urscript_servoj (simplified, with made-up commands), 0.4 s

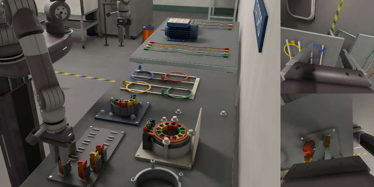R joints 36 49 22 80 0 29 -122, 417 -448 64, 0 0 -100, -100 7 0, 21. L joints 50 21 24 102 0 33 -50, 297 474 189, 0 0 -100, 0 100 0, 94. Torso joints 822. Base. Camera 893 -1087 687, -27 85 -46, 95 30 -1
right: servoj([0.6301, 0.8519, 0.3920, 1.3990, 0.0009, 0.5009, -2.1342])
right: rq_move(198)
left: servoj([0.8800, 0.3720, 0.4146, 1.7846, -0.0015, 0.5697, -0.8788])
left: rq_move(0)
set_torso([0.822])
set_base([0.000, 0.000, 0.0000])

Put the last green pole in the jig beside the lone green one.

right: servoj([0.6294, 0.7944, 0.3858, 1.4331, 0.0023, 0.5283, -2.1350])
right: rq_move(219)
left: servoj([0.8818, 0.3719, 0.4149, 1.7850, -0.0005, 0.5691, -0.8813])
